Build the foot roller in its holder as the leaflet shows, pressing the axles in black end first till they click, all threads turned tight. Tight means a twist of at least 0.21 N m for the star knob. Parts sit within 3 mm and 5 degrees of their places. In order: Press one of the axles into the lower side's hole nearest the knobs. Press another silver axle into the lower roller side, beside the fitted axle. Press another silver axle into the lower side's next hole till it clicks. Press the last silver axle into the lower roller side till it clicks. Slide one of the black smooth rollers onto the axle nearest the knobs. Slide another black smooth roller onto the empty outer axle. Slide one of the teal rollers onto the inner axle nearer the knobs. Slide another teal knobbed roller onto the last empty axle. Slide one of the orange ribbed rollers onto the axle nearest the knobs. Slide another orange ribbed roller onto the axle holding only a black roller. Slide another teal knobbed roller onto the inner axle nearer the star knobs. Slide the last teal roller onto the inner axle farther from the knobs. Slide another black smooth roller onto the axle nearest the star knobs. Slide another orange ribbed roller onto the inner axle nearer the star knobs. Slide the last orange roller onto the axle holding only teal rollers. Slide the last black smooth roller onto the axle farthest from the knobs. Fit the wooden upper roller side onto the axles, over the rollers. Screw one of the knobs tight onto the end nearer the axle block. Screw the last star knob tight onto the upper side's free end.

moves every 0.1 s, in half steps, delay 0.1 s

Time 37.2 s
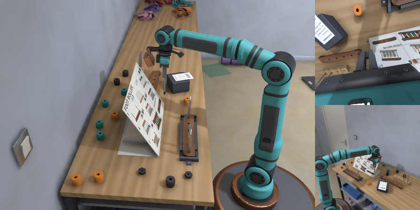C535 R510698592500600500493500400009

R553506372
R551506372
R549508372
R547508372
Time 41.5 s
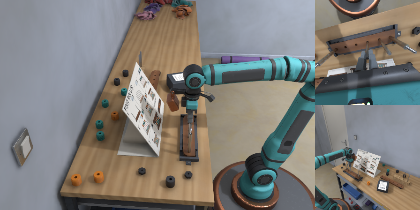C535 R537710516500600500493500400009

hold
R502498500
R502504500500500500517
hold
hold
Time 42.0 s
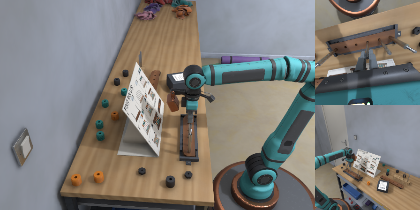C535 R537711516500600500493500400021

hold
R500494500
R500464502
R498432506
R488410531
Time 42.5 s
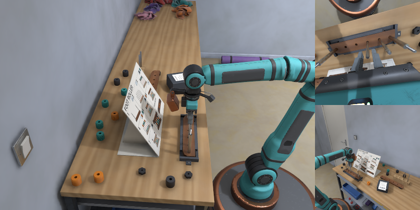C535 R537710516500600500493500400026

R477410562
R463438595
R454468616
R449490628
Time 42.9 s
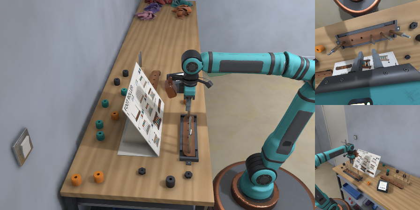C535 R533696524500600499493499400026

R448500632502500500500
R448504634
R448504634
R448506634
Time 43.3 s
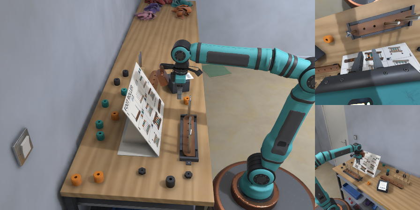C535 R524695546500600499493499400026

R448504634
R448506634
R448504634
R448504634
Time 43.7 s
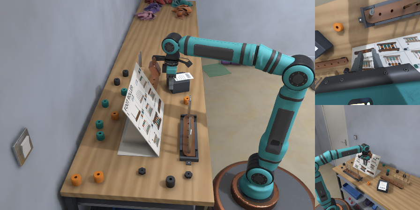C535 R515696568500600499493499400026

R446504634502500500503
R446506634
R446506632
R448506632
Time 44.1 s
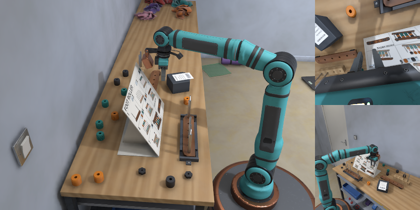C535 R506696590500600499493499400029

R448504632
R448504632
R448504632
R448504630
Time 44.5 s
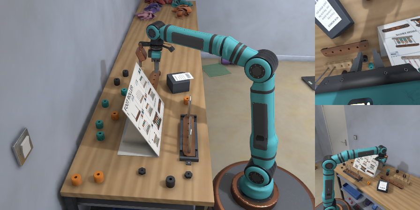C535 R497697613500600499493499400029

R448504630
R448504630
R448504630
R446504630
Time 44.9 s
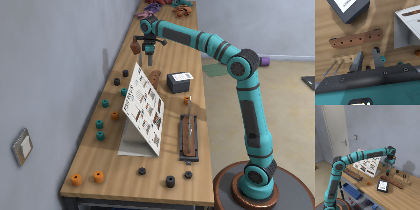C535 R487698635500600499493499400029

R446504628
R446504628
R448504628
R451502622
